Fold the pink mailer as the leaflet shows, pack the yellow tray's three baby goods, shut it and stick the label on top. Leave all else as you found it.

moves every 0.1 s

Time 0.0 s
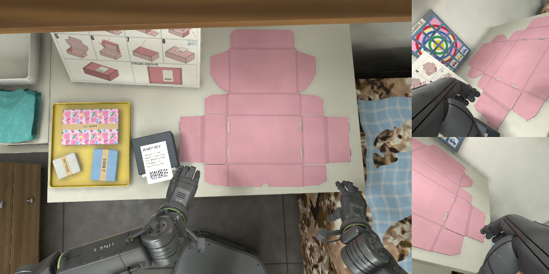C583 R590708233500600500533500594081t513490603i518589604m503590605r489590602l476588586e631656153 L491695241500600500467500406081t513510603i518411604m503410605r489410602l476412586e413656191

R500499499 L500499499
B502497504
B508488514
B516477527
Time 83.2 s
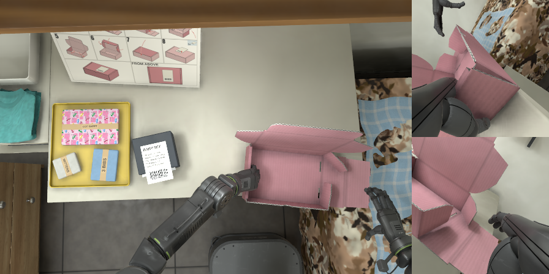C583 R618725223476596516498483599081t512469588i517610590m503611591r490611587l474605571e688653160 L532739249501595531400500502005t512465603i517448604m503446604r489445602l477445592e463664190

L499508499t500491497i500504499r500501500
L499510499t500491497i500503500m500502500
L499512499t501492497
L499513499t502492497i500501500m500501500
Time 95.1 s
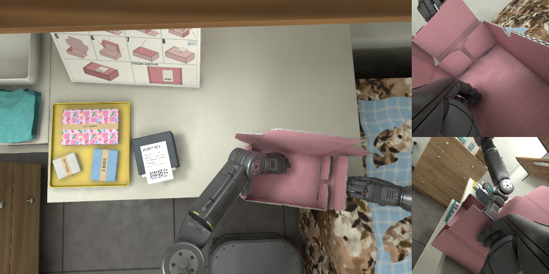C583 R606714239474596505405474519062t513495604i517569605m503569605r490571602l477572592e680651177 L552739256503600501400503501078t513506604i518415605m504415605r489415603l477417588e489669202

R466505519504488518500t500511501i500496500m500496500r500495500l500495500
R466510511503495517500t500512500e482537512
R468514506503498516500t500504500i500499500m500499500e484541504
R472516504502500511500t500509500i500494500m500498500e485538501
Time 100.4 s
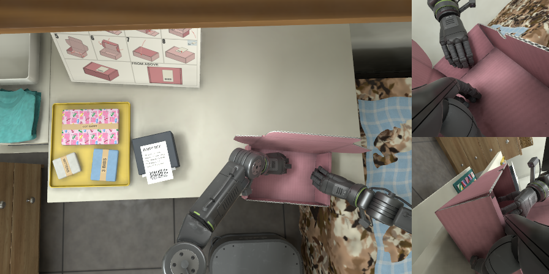C583 R593737249504590543401499512013t513533602i518558604m503559604r490558601l477559592e667662191 L552740255502600501400502501079t512506605i518415605m505414605r489415603l477417588e489669202

hold
Rt502520490m500496499
Lm498505501
Rt502523489i499486497m500494499l500498500
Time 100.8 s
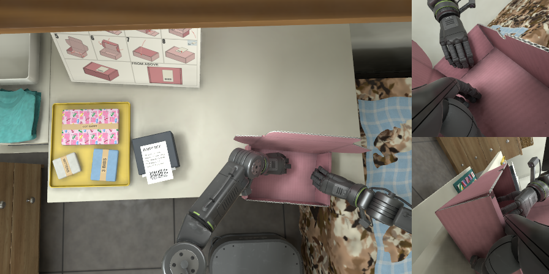C583 R593737249504590543401499512012t513533602i518558604m503558604r490557601l477559592e667661191 L552739255503600501400503501079t512506605i518415605m505414605r489415603l477417588e489669202

Lm497505501
Rr500497500 Lt505493502
Rt503523488l500498500
Rr500497500 Lm498505502
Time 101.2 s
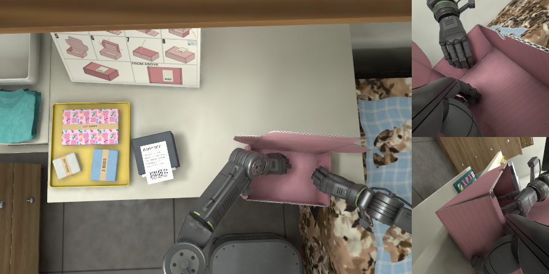C583 R594737249504590543401499512009t513534602i517555604m503556604r490556602l477557592e667661191 L553740255503600501400502501079t512506605i518415605m504415605r489415603l477417588e489669202

Rr500497499
Rr500497499l500501500
Lm497506502
hold
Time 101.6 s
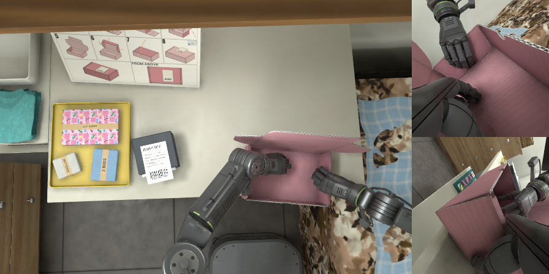C583 R594737249504590543401499512008t513534602i517554604m503555604r490555601l477557592e667661191 L553739255503600501400503501079t512506605i518415605m504415605r489415603l477417588e489669202

R498501502l500499500
R498499502i500490497
R498497502i500491497 Lt506493501
R498495502
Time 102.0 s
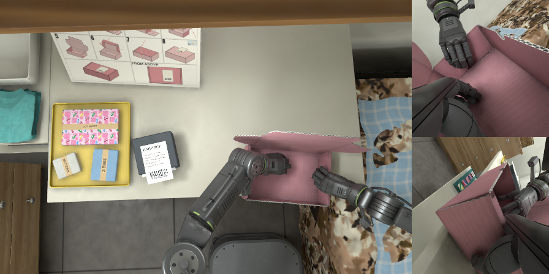C583 R594737249505590543401499512006t513535602i518553604m503555604r490555601l477556592e667661191 L553739255503600501400503502079t512506605i518415605m504415605r489415603l477417588e489669202

R497494501t502524488i499489496m501495498l500498499 Lm497506501
Ri499489496r500497500
Rm500495498 Lt504492502
Rt502524487i500488496m500494498
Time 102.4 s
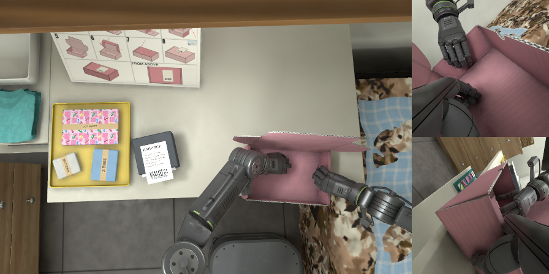C583 R594737249505590543401500512005t513536602i517553604m504554604r490555602l477555591e667661191 L553739255503600501400503502079t514507604i518415605m503416605r489415603l477417588e489669202

Rr500496499 Lt503491502
hold
R497496500r500495499 Lm498505502
Rm500495498
Rt502522489i499490497m500496499l501500500 Lt503491502
R497500500t501517492i499493498m500497500 Lm498505502
R497504500t500514493i499495498m500498499r501496499
R497507500t500512495i499496499m500499500
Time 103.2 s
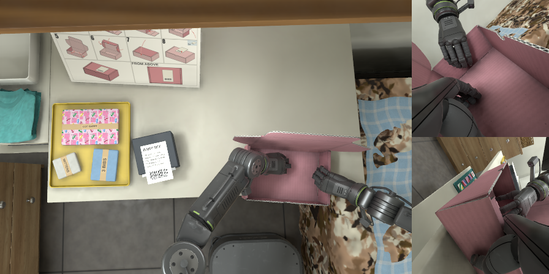C583 R594737249505590544401499512005t512535603i518552605m503553605r490554602l478555591e667661191 L552739255503600501400503501079t513506604i518415605m503415605r489415603l477417588e489669202

R498511500t500510496i499497499r500497499l499500500 Lt502491502
R498514500t500509496i500498499m500501500r500498499 Lm499505501
R498516500t501509497i500499500
Rt503508497i500499499m500500499r500499500
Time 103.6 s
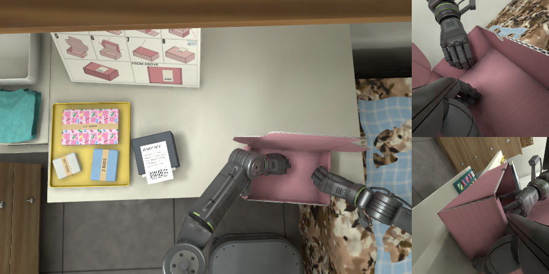C583 R593738249504590544401499512007t510534603i517552604m503554604r490553602l477555591e666662191 L552739255503600501400503501078t512506605i518415605m502415605r489415603l477417588e490669202

R500514501i500499500 Lm500505501
Rt505509497
R500511501
R500505501t504509498m500500501r500499500
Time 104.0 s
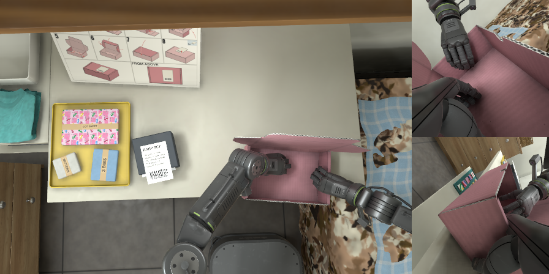C583 R593739249504591542401499512008t509533603i517551604m503554604r489552602l477555591e666662192 L552739255502600501400502501078t512506605i518415605m502415605r489415603l477417588e490669202

R500499502 Lt504492501m501505501
R500498502
hold
Rt502508498r500498499
